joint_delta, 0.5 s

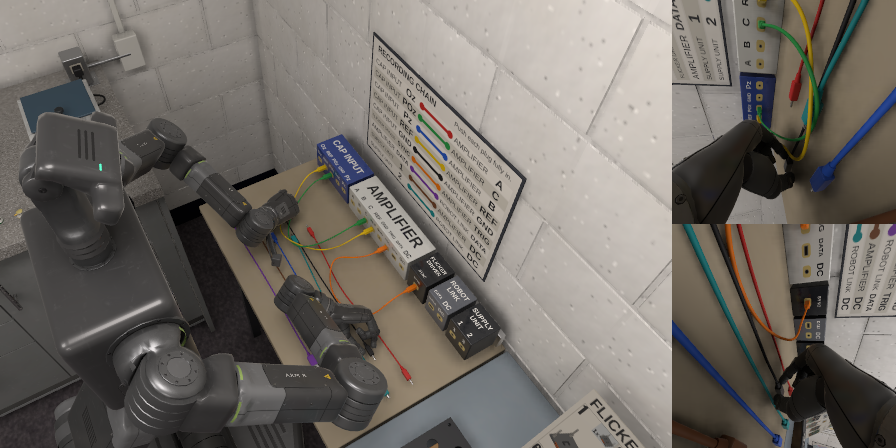R joints 58 18 -105 97 10 -111 74, 412 -150 12, 5 -71 -71, 100 0 7, 6, tips 12 32 124, 15 62 125, 7 44 74, -10 40 66, -21 39 59. L joints 46 46 -91 108 -4 -97 61, 413 314 11, 5 71 -70, -100 0 -7, 9, tips 12 -30 124, 15 -64 125, 7 -44 74, -10 -40 66, -21 -39 60. Torso joints 354. Base. Camera 80 -592 1209, 30 52 -80, 87 -49 0

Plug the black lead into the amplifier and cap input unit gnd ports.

R498502498499498503502494t502507500i500492500m500500500r500500500l500500500 L499500499498499503502491t504489500i501510501m500500499r500500500l500500500 B500500500
